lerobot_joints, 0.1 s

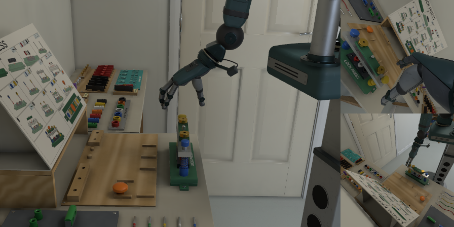R joints -69 35 136 -31 -21, 218 408 158, 23 -1 -97, 8 100 1, 96, tips 15 -11 123, 24 104 125, 6 104 125. Torso joints 770. Base. Camera -808 759 558, 89 -27 -37, -28 -96 3
{"j1.pos": -68.5, "j2.pos": 34.6, "j3.pos": 136.3, "j4.pos": -30.6, "j5.pos": -21.1, "grip.pos": 100, "thumb_x.pos": 14.8, "thumb_y.pos": -11.1, "thumb_z.pos": 123.3, "index_x.pos": 23.6, "index_y.pos": 103.9, "index_z.pos": 124.9, "middle_x.pos": 6.1, "middle_y.pos": 104.2, "middle_z.pos": 125.1, "t1.pos": 770.5, "forward.pos": 0.0, "left.pos": 0.0, "turn_left.pos": 0.0}

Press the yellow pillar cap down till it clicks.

{"j1.pos": -68.5, "j2.pos": 33.8, "j3.pos": 136.4, "j4.pos": -29.7, "j5.pos": -20.5, "grip.pos": 78, "thumb_x.pos": 14.8, "thumb_y.pos": 3.9, "thumb_z.pos": 124.3, "index_x.pos": 23.6, "index_y.pos": 90.9, "index_z.pos": 124.9, "middle_x.pos": 6.0, "middle_y.pos": 91.2, "middle_z.pos": 125.1, "t1.pos": 770.5, "forward.pos": -0.1, "left.pos": 0.0, "turn_left.pos": 0.0}
